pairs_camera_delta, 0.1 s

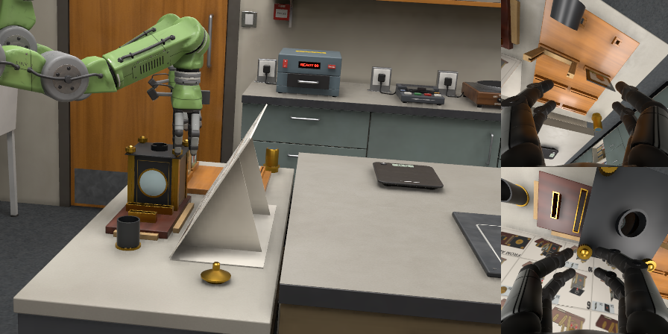R -154 -47 1626, -6 97 25, -17 -25 95, 31, tips 18 -24 146, 18 23 147, -18 23 147, -18 -23 147. L -176 -130 1956, 13 94 31, -30 -26 92, 93, tips 18 54 147, 18 -54 146, -18 -54 147, -18 54 147. Base. Camera 543, 6 -97 -25

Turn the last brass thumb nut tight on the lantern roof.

R: position x=-4 y=-2 z=+7 rotation rx=+1.8 ry=-26.0 rz=-7.0 grip=+1 thumb thumb_x=+0 thumb_y=+0 thumb_z=+0 index index_x=+0 index_y=+0 index_z=+0 middle middle_x=+0 middle_y=+0 middle_z=+0 ring ring_x=+0 ring_y=+0 ring_z=+0 | L: position x=+0 y=+0 z=+0 grip=+1 thumb thumb_x=+0 thumb_y=+0 thumb_z=+0 index index_x=+0 index_y=+0 index_z=+0 middle middle_x=+0 middle_y=+0 middle_z=+0 ring ring_x=+0 ring_y=+0 ring_z=+0 | base forward=+0 left=+0 turn_left=+0.0
